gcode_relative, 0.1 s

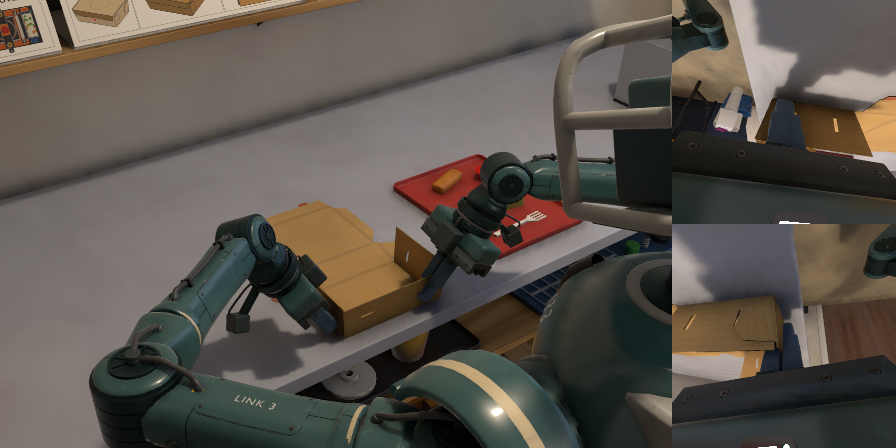R 464 -94 34, 15 52 -84, -99 3 -15, 1. L 492 64 30, -7 -54 -84, 99 -12 -1, 0. Base. Camera -258 570 789, 69 -48 -55, -57 -82 0

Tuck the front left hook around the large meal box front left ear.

T1 G91 G1 X0.0 Y0.0 Z0.0 A0.0 B0.0 C0.0 S0.3
